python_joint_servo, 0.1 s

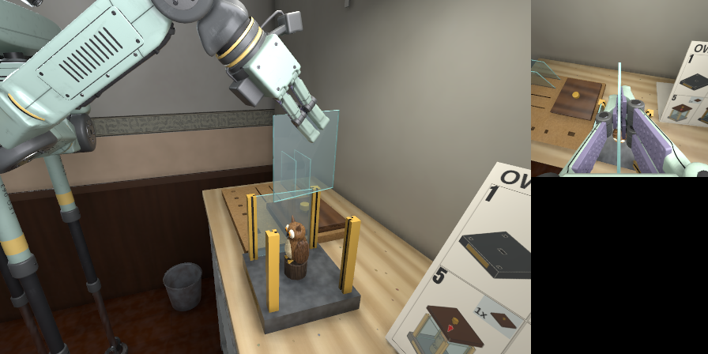R joints 84 97 -61 64 -72 79 -30, 753 -444 306, 71 18 -68, 25 -97 0, 2. Torso joints 620. Base. Camera 583 -835 378, 22 91 -35, 97 -24 -1
arm.servo_j([1.466, 1.698, -1.060, 1.122, -1.255, 1.377, -0.519])
arm.gripper.move(0.002)
torso.move(0.620)
base.move(0.000, 0.000, 0.000)

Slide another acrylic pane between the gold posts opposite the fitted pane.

arm.servo_j([1.485, 1.709, -1.090, 1.070, -1.312, 1.322, -0.456])
arm.gripper.move(0.000)
